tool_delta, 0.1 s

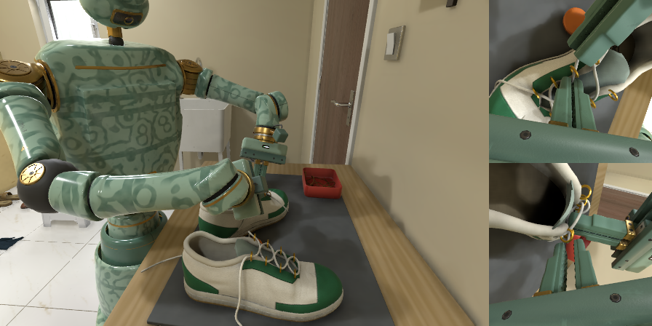R 30 287 540, 34 48 81, -23 -80 56, 10. L 29 306 587, -19 90 -40, -98 -21 -1, 1. Base. Camera 406, 0 37 93, 100 0 0

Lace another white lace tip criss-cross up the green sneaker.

R500500505501500502500 L500500500500500500499 B500500500
